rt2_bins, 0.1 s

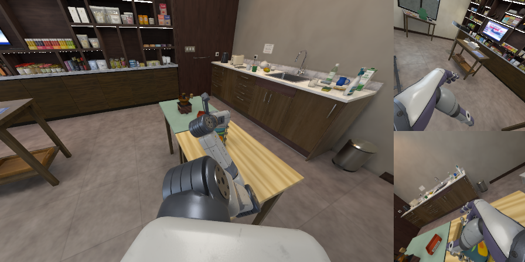R 5 -688 300, 16 -93 -32, -99 -17 0, 58, tips 16 -3 124, 15 96 125, 6 43 74, -10 40 66, -21 40 59. L 607 93 427, 10 -86 -49, -99 -14 4, 96, tips 15 12 123, 21 -106 124, 4 -106 125, -13 -107 122, -28 -104 102. Base. Head -85 35. Camera 58 -88 608, 7 -81 -58, -100 -9 0

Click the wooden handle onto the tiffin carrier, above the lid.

1 128 128 128 128 128 128 102 128 128 128 128 128 128 128 128 128 128 128 128 128 128 128 128 128 128 128 128 128 0 128 128 128 128 128 128 128 128 128 128 128 128 128 128 128 128 128 128 128 128
